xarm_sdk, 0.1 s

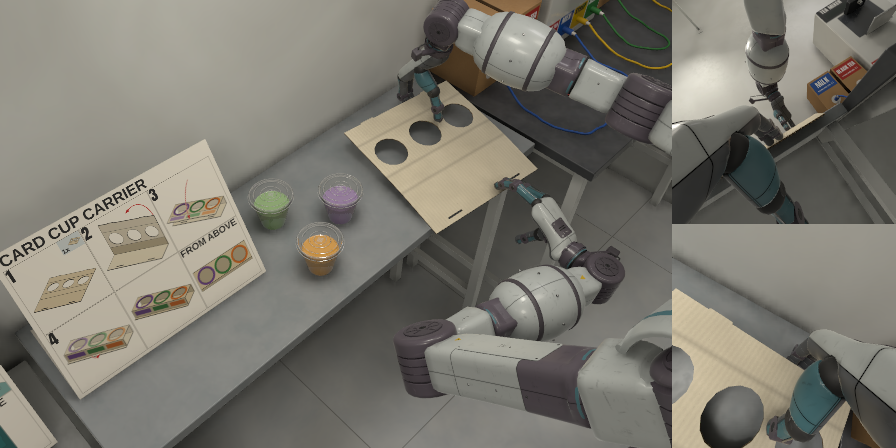R 959 -119 890, -42 -2 -91, 91 5 -42, 70, tips 21 12 153, 30 103 155, 6 103 155. L 647 -137 798, 83 5 -56, -56 -1 -83, 119, tips 22 14 152, 30 -130 153, 6 -132 154. Base. Camera 27 806 1982, 53 -38 -76, -58 -82 0
right.set_servo_cartesian([958.9, -118.7, 890.3, -155.2, -0.1, 92.9])
right.set_gripper_position(502)
right.move_thumb(20.7, 12.4, 153.4)
right.move_index(29.7, 103.0, 154.8)
right.move_middle(6.0, 103.1, 154.5)
left.set_servo_cartesian([646.7, -137.3, 798.3, -124.0, 1.0, -87.5])
left.set_gripper_position(850)
left.move_thumb(21.5, 13.7, 151.9)
left.move_index(30.1, -130.4, 153.0)
left.move_middle(6.0, -131.8, 154.3)
base.move(0.0, 0.0, 0.0)

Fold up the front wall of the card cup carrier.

right.set_servo_cartesian([959.1, -118.8, 889.3, -155.0, -0.3, 92.9])
right.set_gripper_position(505)
right.move_thumb(20.7, 12.5, 153.4)
right.move_index(29.7, 103.7, 154.8)
right.move_middle(5.9, 103.7, 154.5)
left.set_servo_cartesian([662.1, -136.1, 813.1, -124.9, 1.0, -87.5])
left.set_gripper_position(842)
left.move_thumb(21.5, 13.6, 151.9)
left.move_index(30.1, -124.4, 155.0)
left.move_middle(5.0, -123.8, 155.3)
base.move(0.1, 0.1, 0.0)
